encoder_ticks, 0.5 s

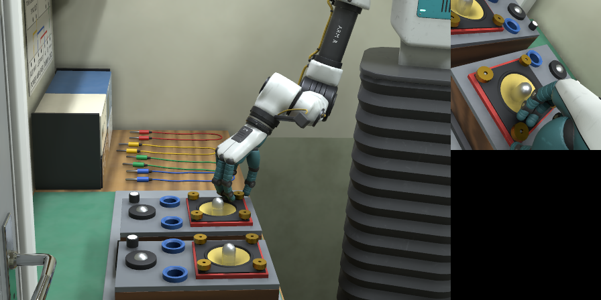R joints 3 14 103 -12 -79 44, 440 -368 131, 0 0 -100, 74 -67 0, 27, tips 14 25 125, 24 68 125, 6 68 125, -10 40 65, -21 39 59. Torso joints 452. Base. Camera 1743 -95 697, -92 -21 -34, -24 97 4
2084,2206,3222,1916,1146,2549,27,14,25,125,24,68,125,6,68,125,-10,40,65,-21,39,59,452,0,0,2048

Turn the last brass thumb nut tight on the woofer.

2029,2457,3253,2505,1316,1979,28,14,26,125,24,68,125,6,68,125,-10,41,65,-21,39,59,452,0,0,2048
